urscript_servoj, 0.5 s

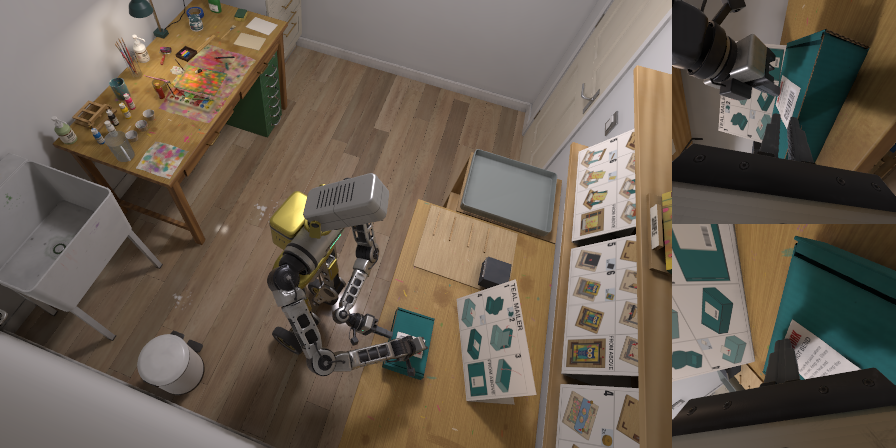R joints 63 29 -84 77 71 -37 -93, 573 -42 880, 41 51 -76, -47 -59 -65, 0. L joints 29 -10 -84 73 -49 -96 6, 438 -72 886, 94 27 -23, -22 -6 -97, 12. Torso joints 473. Base. Camera 419 -594 2499, -23 44 -86, 83 55 6
servoj([1.1030, 0.4986, -1.4698, 1.3403, 1.2317, -0.6522, -1.6249]) # right
rq_move(255) # right
servoj([0.5004, -0.1667, -1.4682, 1.2660, -0.8480, -1.6748, 0.1021]) # left
rq_move(227) # left
set_torso([0.473])
set_base([0.000, 0.000, 0.0000])

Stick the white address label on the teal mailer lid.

servoj([1.0991, 0.5000, -1.4728, 1.3418, 1.2289, -0.6536, -1.6223]) # right
servoj([0.4785, 0.0065, -1.4661, 1.4777, -0.6832, -1.5353, 0.0334]) # left
set_base([0.000, 0.000, -0.0001])
